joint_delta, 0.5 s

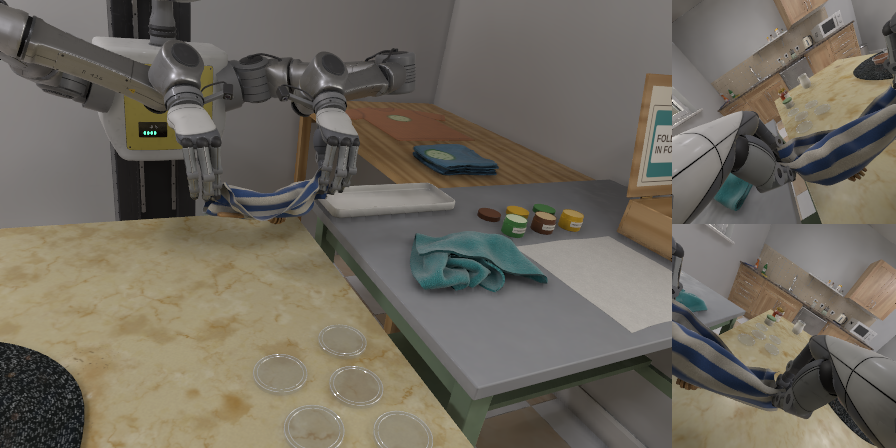R joints 108 54 -95 125 52 -76 112, 647 -51 899, 25 6 -97, 96 -10 24, 0, tips 16 38 135, 24 53 135, 7 55 136, -11 51 131. L joints 87 70 -77 125 50 -64 83, 670 161 900, 24 -12 -96, -96 11 -25, 0, tips 17 -40 135, 27 -54 136, 6 -53 135, -11 -51 131. Torso joints 465. Base. Camera 1417 -284 1245, -76 48 -44, 48 87 13

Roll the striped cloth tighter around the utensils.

R429567468509444563470499t502522492i498487495m499494497r500500500 L483388471454459466549500t502478492i495513495m499505498r500500500 T501 B500500500
